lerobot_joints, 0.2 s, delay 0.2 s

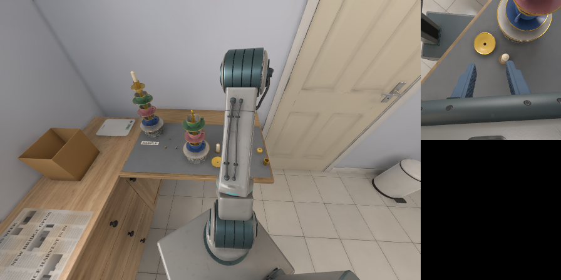R joints 33 31 -16 94 24 84 22, 423 -264 1042, -9 50 -86, 98 18 1, 43. Torso joints 543. Base. Head -31 48. Camera -9 109 1554, 58 -35 -74, -52 -86 0
{"j1.pos": 33.1, "j2.pos": 31.3, "j3.pos": -15.6, "j4.pos": 93.9, "j5.pos": 23.5, "j6.pos": 83.6, "j7.pos": 22.4, "grip.pos": 39, "t1.pos": 543.3, "forward.pos": 0.0, "left.pos": 0.0, "turn_left.pos": 0.0, "pan.pos": -31.0, "tilt.pos": 47.6}

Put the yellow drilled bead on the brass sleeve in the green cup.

{"j1.pos": 41.4, "j2.pos": 39.9, "j3.pos": -17.1, "j4.pos": 90.7, "j5.pos": 22.9, "j6.pos": 80.3, "j7.pos": 12.9, "grip.pos": 42, "t1.pos": 543.3, "forward.pos": 0.0, "left.pos": 0.0, "turn_left.pos": 0.0, "pan.pos": -30.9, "tilt.pos": 47.6}
